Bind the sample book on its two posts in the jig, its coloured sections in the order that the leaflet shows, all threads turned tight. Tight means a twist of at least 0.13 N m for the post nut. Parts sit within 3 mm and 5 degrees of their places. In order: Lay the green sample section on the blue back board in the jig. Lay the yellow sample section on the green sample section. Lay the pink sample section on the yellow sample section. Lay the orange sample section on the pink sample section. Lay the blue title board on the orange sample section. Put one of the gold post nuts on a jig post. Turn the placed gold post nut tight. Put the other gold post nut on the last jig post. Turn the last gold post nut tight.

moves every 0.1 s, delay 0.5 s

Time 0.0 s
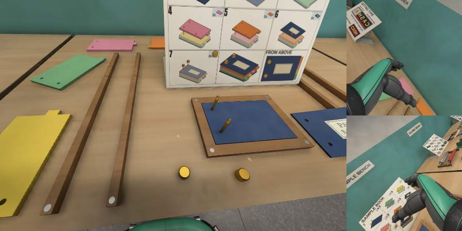C552 R576475276450519585585493552096t515488623i521606624m504606625r487607622l472604602e627537228 L434490313542525587590498457096t515512623i521394624m504394625r487393622l472396602e376532236

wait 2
L501502501499500502500
L501505502497499504500e500496501
L502509504496498506500e500493501
L502512505495497509500e501491502
R500499499 L502515505493497511500e501489502
L500518505491496513500e501486501
L497520505490495514500e502485501
L494520505490494515500e502484500
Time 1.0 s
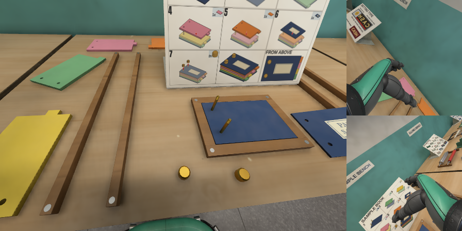C552 R576475276450519585585493552096t515488623i521606624m504606625r487607622l472604602e627537227 L434491313540529587591500458096t515512623i521394624m504394625r487393622l472396602e376531236

L491520504490493516500e501484499
L488520502489492516500e501484499
L485519501489492515500e501486498
Re500500501 L484515499491492514500e501487496
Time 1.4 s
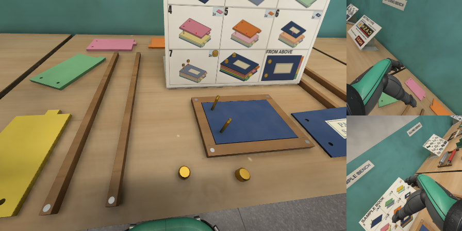C552 R576475276450519585585493552096t515488623i521606624m504606625r487607622l472604602e627537227 L434499315529544585592512462096t515512623i521394624m504394625r487393622l472396602e377527236

L484514497492493512500e501489495
L485512498492493510500e501491497
L487508498494494508500e501491497
L490506497495496506500e501495498
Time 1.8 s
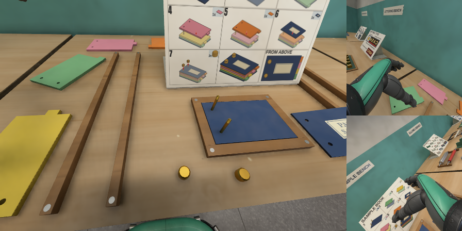C552 R576475276450519585585493552096t515488623i521606624m504606625r487607622l472604602e627537227 L429508317509560579591528469096t515512623i521394624m504394625r487393622l472396602e377521236

L494502498497498504500e500497498
L498502499e501498500
hold
hold
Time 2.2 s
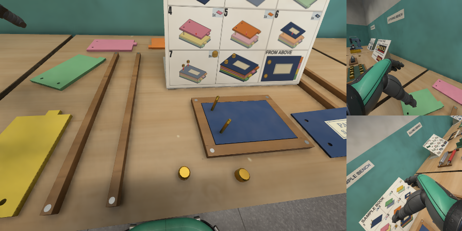C552 R576475276450519585585493552096t515488623i521606624m504606625r487607622l472604602e627537228 L422514316490569572588540474096t515512623i521394624m504394625r487393622l472396602e377516234

hold
hold
R500496499 L500496499
R500491497501500500500e500493498 L500490498501500500500e500500503
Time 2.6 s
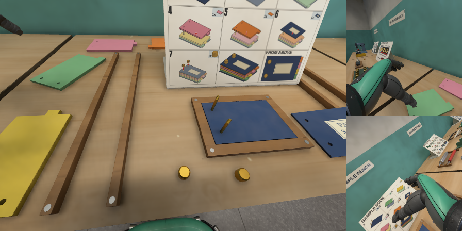C552 R576475276450519585585493552096t515488623i521606624m504606625r487607622l472604602e627537228 L419516315485571569587543475096t515512623i521394624m504394625r487393622l472396602e377514234

R500485496e500488498 L500483498e501496503
R500480496e499482497 L500478497e502490501
R501472491502500500500e500476494 L500476498e503485500
R502459481504500500500e502467489 L499471499501500500500e503484501
R502463480504500501500e501470490 L500477499e503486500
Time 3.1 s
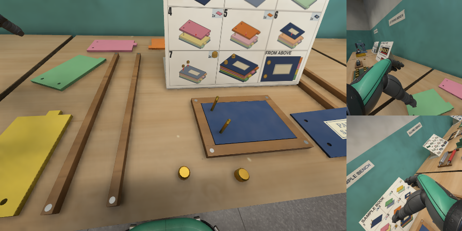C552 R576475276450519585585493552096t515488623i521606624m504606625r487607622l472604602e627537228 L419515315485571569587543475096t515512623i521394624m504394625r487393622l472396602e378514234

R502464480505500501500e501472490 L500479499e504483497
R502466482505500500500e501474491 L500479500e504481496
R502466480504500500500e501473491 L500478500e503481497
R501468482504500501500e501474492 L500480500e503482497
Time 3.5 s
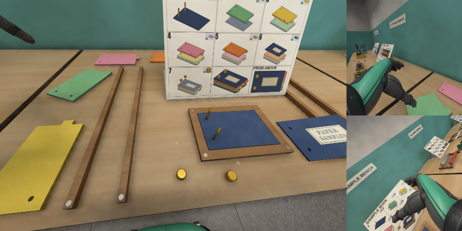C549 R575477279450517585585492552096t515488623i521606624m504606625r487607622l472604602e627539231 L419517319485570570587543476096t515512623i521394624m504394625r487393622l472396602e378521239

R501472485504500501500e500478493 L500482500e503484497
R501471484504500500500e501477492 L500482500e503484497
R502473485503500500500e501477492 L500482500e504484497
R502473484503500500500e501478493 L500483500e504484497
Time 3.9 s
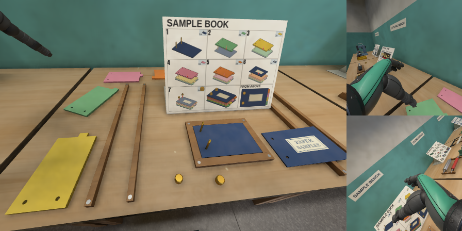C545 R576474277450511586585489551096t515488623i521606624m504606625r487607622l472604602e627540234 L418520325485570570587543476096t515512623i521394624m504394625r487393622l472396602e379527245

R502471484504500500500e500476493 L500480500e504483497
R501470483504500500500e501475492 L500480500e504483497
R501471484503500501500e501475492 L500480500e504485498
R501471484503500501500e501475492 L500479501e505484498
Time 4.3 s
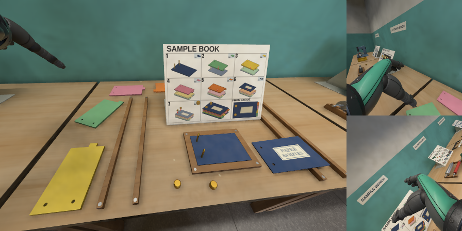C542 R575472276449506586585487551096t515488623i521606624m504606625r487607622l472604602e627541236 L418523331485570570587543476096t515512623i521394624m504394625r487393622l472396602e379532249

R502471484503500500500e500476493 L500480501e504483498
R502473485503500500500e501477493 L500481501e504485498
R502475487503500500500e501479494 L500483500e505487499
R501476488503500500500e500480494 L499483501e505488499
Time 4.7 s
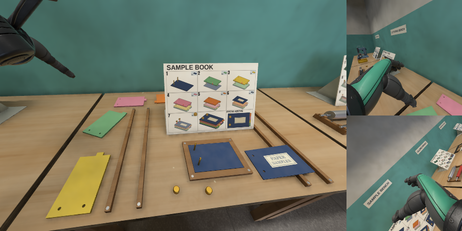C539 R576472275449501586585484550096t515488623i521606624m504606625r487607622l472604602e627543239 L417527336484570570587543476096t515512623i521394624m504394625r487393622l472396602e380536253

R501475488503500501500e500479494 L499482501499500500500e505489500
R501477488503500501500e500480495 L500483500e506490500
R501478488e500480496 L500484500e506491500
R501481490502500500500e500482498 L500486501e506493499
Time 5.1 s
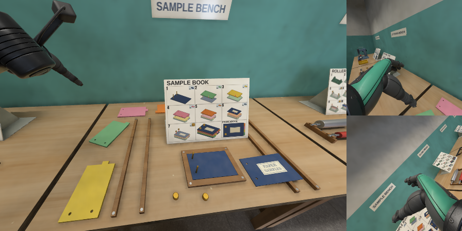C536 R576471273449497586585483550096t515488623i521606624m504606625r487607622l472604602e627544241 L416530342484570570587543476096t515512623i521394624m504394625r487393622l472396602e382541257

R500485493e499487499 L500490501e507498500
R500492497 L500496501e507506502
Le505508503
hold
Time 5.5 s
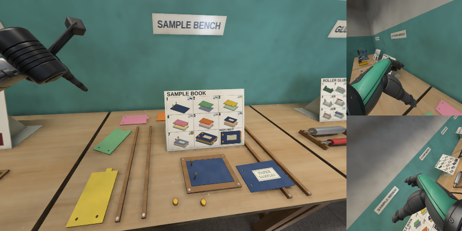C534 R576470273449493586585481549096t515488623i521606624m504606625r487607622l472604602e626545243 L416532346484570569587543476096t515512623i521394624m504394625r487393622l472396602e383546261

L500498501
L500498500
hold
B499497495
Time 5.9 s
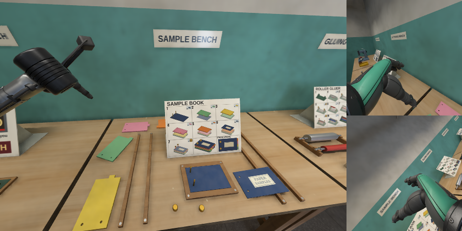C532 R576473273449492586585480548096t515488623i521606624m504606625r487607622l472604602e626547246 L415536350485570569587543476096t515512623i521394624m504394625r487393622l472396602e385553265

B495489482
R502500500 B490479466
B485470452
B483465444
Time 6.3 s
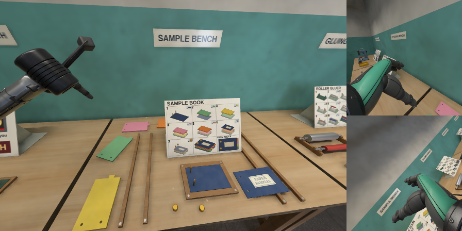C532 R576472273449492586585480549096t515488623i521606624m504606625r487607622l472604602e626547245 L415536350484570569587543476096t515512623i521394624m504394625r487393622l472396602e386554264

B483465444
B485470450
B489477462
B494487478
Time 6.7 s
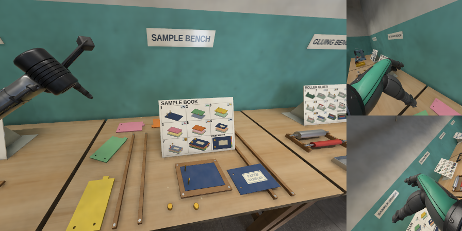C532 R575472273449492586585480549096t515488623i521606624m504606625r487607622l472604602e628547245 L416537350485571569587542476096t515512623i521394624m504394625r487393622l472396602e388554264

hold
hold
hold
hold
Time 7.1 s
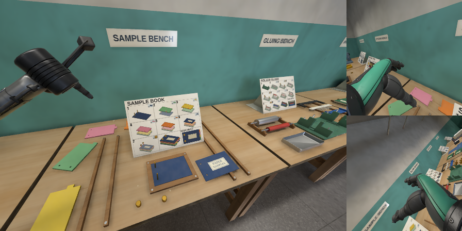C532 R576472273449491586585481549096t515488623i521606624m504606625r487607622l472604602e624547246 L415536350484570569587543476096t515512623i521394624m504394625r487393622l472396602e384554265

hold
Lt501500500i500499500
Lt520488503i501493497m500496500r500499500
Lt550458495i502483492m500486497r499491497l499498499
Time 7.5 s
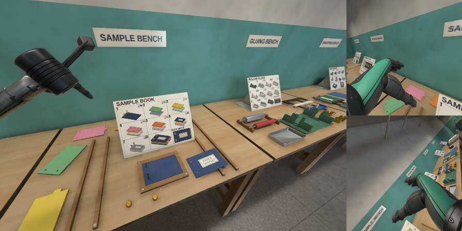C532 R576472273449492586585480549096t515488623i521606624m504606625r487607622l472604602e626547246 L415536350484570569587543476096t515512623i521394624m504394625r487393622l472396602e386554265

Lt559428477i504468479m500466488r498484494l495492495
Lt535411458i505470478m500466485r496470483l491486489
Lt495420455m500471482l490485486
Lr497485488l493490490
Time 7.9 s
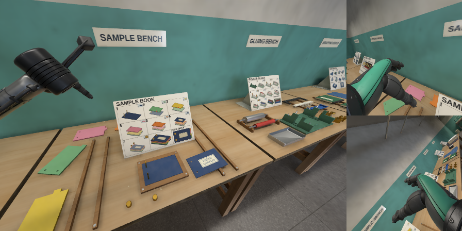C532 R576472273449492586585480549096t515488623i521606624m504606625r487607622l472604602e626547246 L415536350484570569587543476096t515512623i521394624m504394625r487393622l472396602e385554265

Lt480478488i501495494m501491492r499494494l497495494
Lt490494498m501496496r499494494l498497496
L499502500i500496495r499494494
L496508501498500500500t498499499
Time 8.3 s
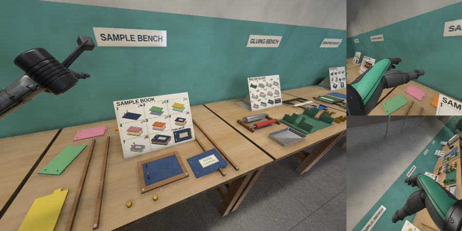C532 R576472273449492586585480549096t515488623i521606624m504606625r487607622l472604602e626547245 L415536350484570569587543476066t578447605i525368609m504363616r485376615l467389598e386554265

L492515501495500500500r500498498
L487524502493499500500
L483533503491499499500i501496495r500501500l500497497
L479541504488499499500
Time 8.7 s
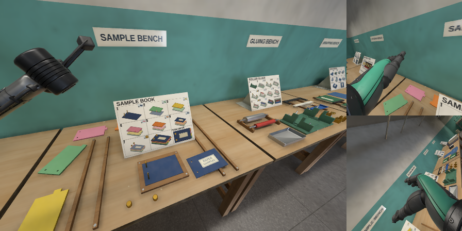C532 R576472273449492586585480549096t515488623i521606624m504606625r487607622l472604602e626547245 L415536350484570569587543476028t558397575i526362603m505347603r483358601l461380589e386554265

L477547505486499499500e493505487
L475550505486499500500r500501500l499498497
L475550505486500500500r500501500l499498497
L475549505486499499500i500497496r500497495
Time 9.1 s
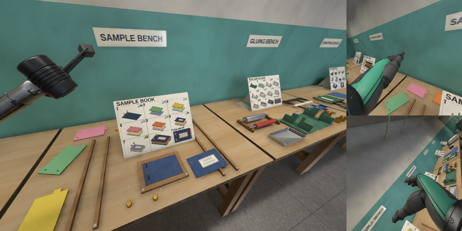C532 R576472273449492586585480549096t515488623i521606624m504606625r487607622l472604602e626547246 L412542351484574565587541474027t556396574i526361602m505347602r482354597l461380589e385556262

L475549505486499499500l500498498
L475550505486499499500
L476551505486499500500e503506501
L477551505487499500500l500499498
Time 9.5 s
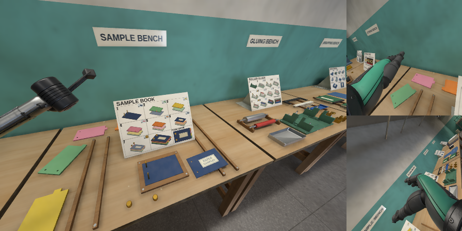C532 R576472273449492586585480549096t515488623i521606624m504606625r487607622l472604602e626547245 L403562352484585550588535468028t556396574i527360601m505347602r483359602l461378586e382558257

L478551505488499500500
L481553504489499500500l499500500
L485552504492500500500l500501501
L491549502495500500500
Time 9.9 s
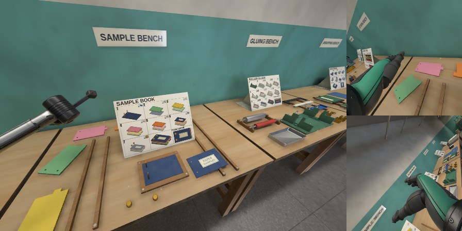C532 R576472273449492586585480549096t515488623i521606624m504606625r487607622l472604602e626547245 L393583354485594531589527462028t556396574i526360601m505347602r483358602l460377585e382562255

L495541501497500500500e506510503
L498533501e505507503
L499524501
L500517500
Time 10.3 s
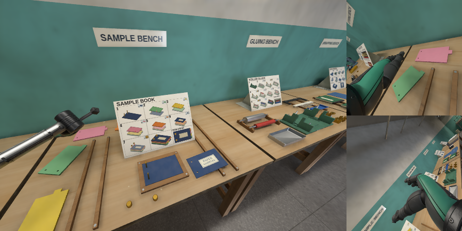C532 R576472273449492586585480549096t515488623i521606624m504606625r487607622l472604602e626547246 L383606355484598513589520459028t556396574i526360601m505347602r483358601l460376583e385566257

L501511500
L501506500
R500500500 L500503500
hold
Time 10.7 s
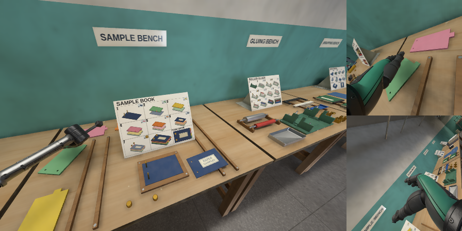C532 R576472273449492586585480549096t515488623i521606624m504606625r487607622l472604602e626547245 L381624355485599506589517458028t556396574i526360601m505347602r483358601l460377585e388571259

hold
hold
hold
hold
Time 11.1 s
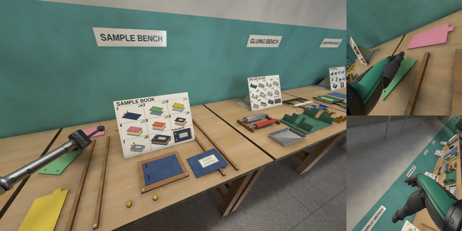C532 R576472273449492586585480549096t515488623i521606624m504606625r487607622l472604602e626547245 L381629355484599507589517458028t556396574i526360601m505347602r483358601l460377585e389573259

L501499500
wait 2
L500499501
L498500505
L496501509
L494503514
L493505519
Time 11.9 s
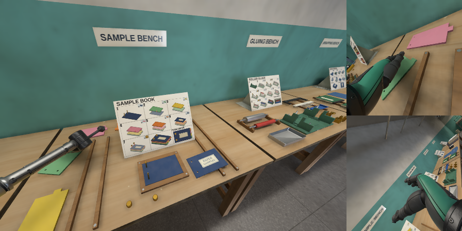C532 R576472273449492586585480549096t515488623i521606624m504606625r487607622l472604602e626547245 L381629355484599507589517458028t556396574i526360601m505347602r483358601l460377585e389573259

L491507524501499500500
L491510526
L493514520i500497496r500501500
L496516511r500497496
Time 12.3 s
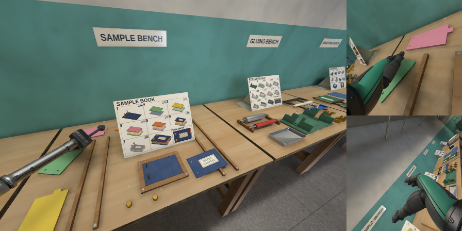C532 R576472273449492586585480549096t515488623i521606624m504606625r487607622l472604602e626547246 L380630358484599507589517458028t556396574i526360601m505347602r483358601l460377585e390573261

L498515504
L499512501
L500509500
L500508500r499498497
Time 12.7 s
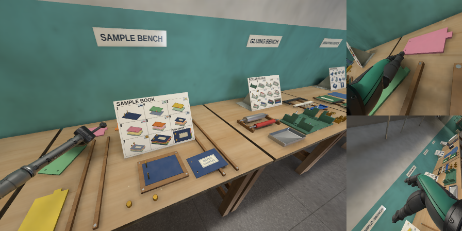C532 R576472273449492586585480549096t515488623i521606624m504606625r487607622l472604602e626547245 L376633368485599507589517459028t556396574i526360601m505347602r483358601l460377585e397574269

L500507500r500502502
L499506499r500499498
Lr500500498
L499505499r500500498
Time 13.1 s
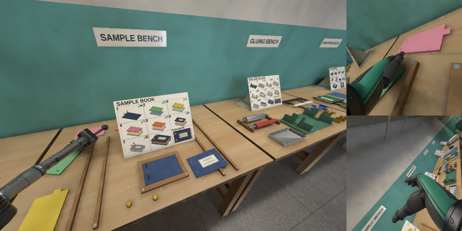C532 R576472273449492586585480549096t515488623i521606624m504606625r487607622l472604602e626547246 L375639370484598507589518459028t556396574i526359601m505347602r483356599l460377585e402575272

Lr500503502
Lr499501499
Lr500504502
Lr499500498
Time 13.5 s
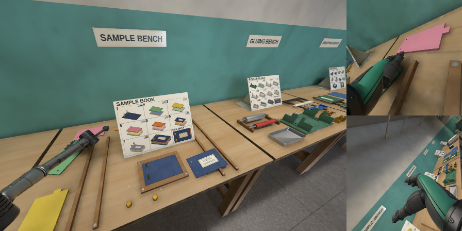C532 R576472273449492586585480549096t515488623i521606624m504606625r487607622l472604602e626547246 L375640370482598508589519459028t556396574i526359601m505347602r483354597l460377585e403576273

L499502500
Lr499500497
L499502499i501497496r500501499
L500502498m499500500r500501500
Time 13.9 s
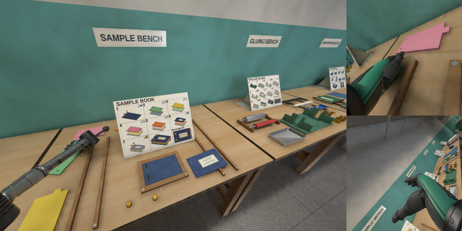C532 R576472273449492586585480549096t515488623i521606624m504606625r487607622l472604602e626547246 L375640370482598508589520459028t556396574i526359601m505347602r482354596l460377585e403576273

L500501496i501497495r500501502
L501501494i501497495r500502503
L503502491i500497495r500502504
L505502488i500498495m500501501
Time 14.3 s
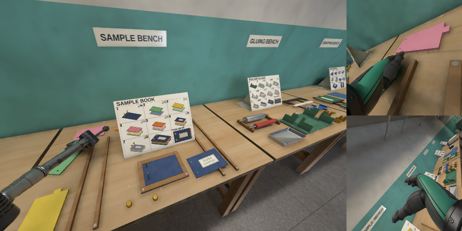C532 R576472273449492586585480549096t515488623i521606624m504606625r487607622l472604602e626547246 L376640370483598508589519459028t556396574i526359600m505346602r482353592l460377585e403576273

L506501485i499502501m500502502r500503505
L506501481i500499499
L507502479i500499500r500503505
L507502479i500499499r499504505
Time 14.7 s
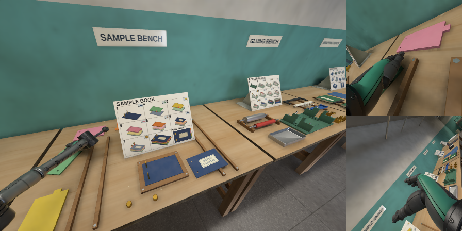C532 R576472273449492586585480549096t515488623i521606624m504606625r487607622l472604602e626547245 L376640368484598508589518459029t556396574i527358598m504346601r482353592l460377585e402576271

L507502480m499502502
L506502482r499504505
L505502485m498502502r499504506
L504502489m498502503r499505507
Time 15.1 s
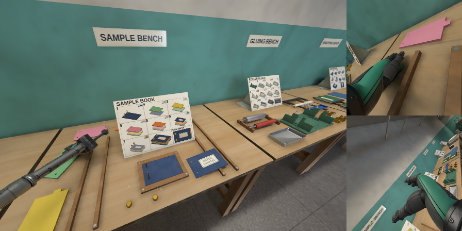C532 R576472273449492586585480549096t515488623i521606624m504606625r487607622l472604602e626547246 L378640362483598508589519458030t556396574i527356597m505346601r483352593l460377585e397577266

L503502493r499506508
L502502496r499508509
Lm498502502r499508509
L500503498
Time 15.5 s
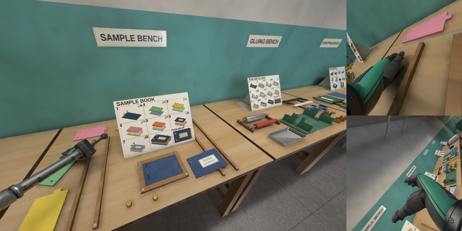C532 R576472273449492586585480549096t515488623i521606624m504606625r487607622l472604602e626547246 L381640354483598508589519458029t556396574i527356597m505347602r483352593l460377585e392578259

Lr500508508
hold
Lm498500500
L500500500500500500500r499508508
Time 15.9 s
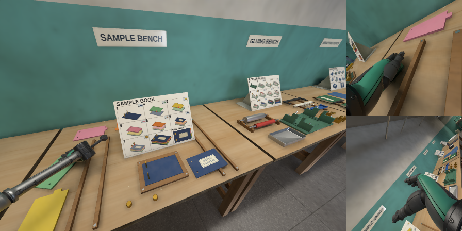C532 R576472273449492586585480549096t515488623i521606624m504606625r487607622l472604602e626547246 L382640352483598508589519458029t556396574i527356596m505347603r482353595l460377585e390578257

L500499500500500499500r499508509
L501498499r500507508
L502493499499499497500m501499499
L501486499
L500480500r500505505
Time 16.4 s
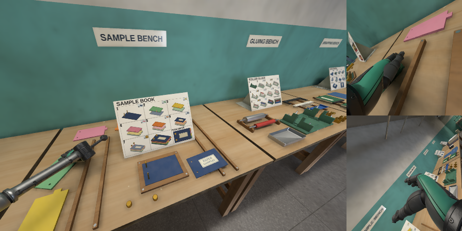C532 R576472273449492586585480549096t515488623i521606624m504606625r487607622l472604602e626547246 L382640352483598508589519458029t556396574i527356596m504348603r482354596l460377585e390578257

L499476500r500498497
L500475500r500495494
L500476500500500500500r500493493
L500481500
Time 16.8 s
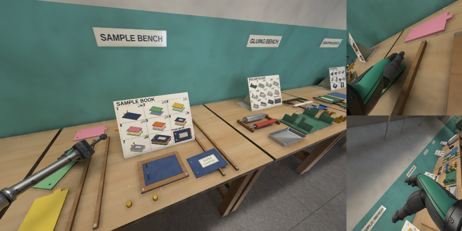C532 R576472273449492586585480549096t515488623i521606624m504606625r487607622l472604602e626547246 L382637352483598507589518458029t556396574i527356596m503347603r482359602l460377585e390577256

L500487500
L500494500
Lr500500499
Lr500499499
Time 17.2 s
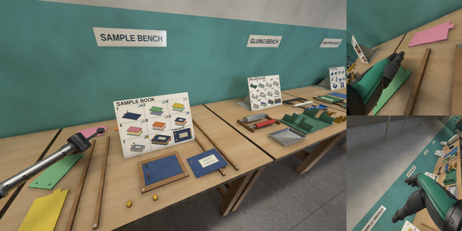C532 R576472273449492586585480549096t515488623i521606624m504606625r487607622l472604602e626547246 L382628352484598507589517458029t556396574i527356596m504347602r482358601l460377585e388574256

Lr500500499
hold
Lr500501501
hold
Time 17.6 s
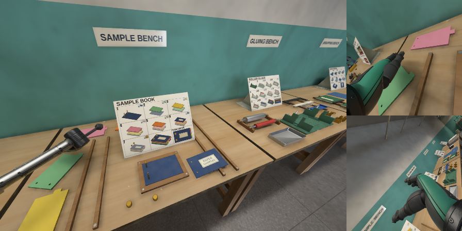C532 R576472273449492586585480549096t515488623i521606624m504606625r487607622l472604602e626547246 L382623352484598507589518458029t556396574i527356596m504347602r482355598l460377585e387573256

Lt514509503i499502502m500501500
Lt529536517i497506506m500506504r501502502
Lt523570533i496509507m500512505r503505504l503499500
Lt489597538i496509507m500518505r505511506l506499500
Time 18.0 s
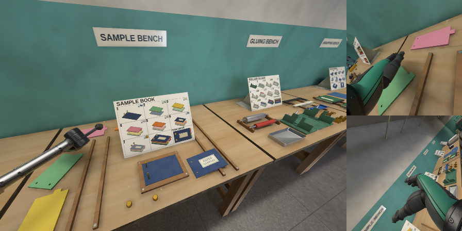C532 R576472273449492586585480549096t515488623i521606624m504606625r487607622l472604602e626547245 L382623352484598507589518458029t556396574i527356596m504347602r482355597l460377585e387573256

Lt444603521i497508505m500516502r504511505l508499499
Lt437575503l506499499
Lt456542491r501503500
Lt480517491
Lt492506494
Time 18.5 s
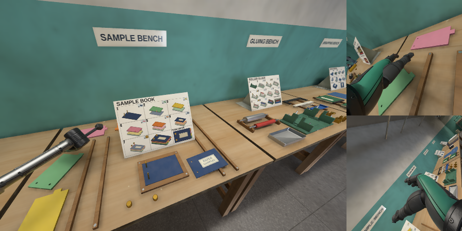C532 R576472273449492586585480549096t515488623i521606624m504606625r487607622l472604602e626547245 L382623352484598507589518458054t582427590i524362602m504353606r483357600l461377585e387573256

Lt497502496
L500496500t498495505i500506505m500506505r500505505l502503504
L500489500t499488509i500511509m500511509r500511509l503508509
L499479499t499488509i500512510m500513510r500512510l503509510
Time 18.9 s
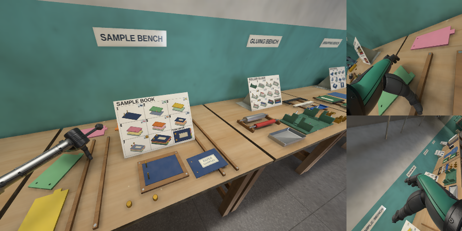C532 R576472273449492586585480549096t515488623i521606624m504606625r487607622l472604602e626547245 L382623352484598507589518458096t523530613i521370607m504369608r487368605l468376584e387573256

L497469498500499499500t500490506i500512509m500512509r500513509l501510510
L491467493498495498500i500506504m500506504r500505504l500504504e493486500
L481474485495490496500t500497502i500505503m500504502r500505503l500505504
L473485479493486494500t500498501i500501500m500501500r500502501
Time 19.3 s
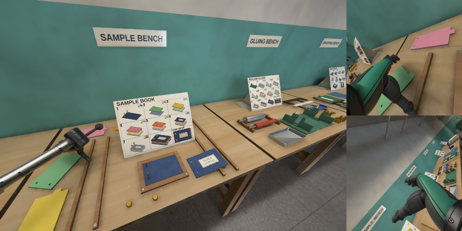C532 R576472273449492586585480549096t515488623i521606624m504606625r487607622l472604602e626547245 L382623352484598507589518458096t516535608i521371608m504370609r487370605l469376584e387573256

L469494477492484493500t500501499i500505502m500503501
L471502478493484494500t500506497i500501501m500501501
L475511481493486496500t500501500
L482518486495490498500t500491504i500502501m500502501
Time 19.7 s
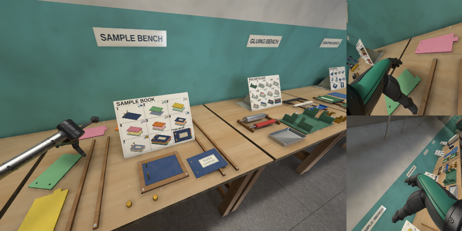C532 R576472273449492586585480549096t515488623i521606624m504606625r487607622l472604602e626547245 L380612350485599506591516461096t515522617i521385619m504385621r487384616l472387596e385569255

L491521493497495499500t500498501i500499500m500499500
L497520497t500497501i500501500m500501500
L499515499t500502499i500498499m500499499
L500509500
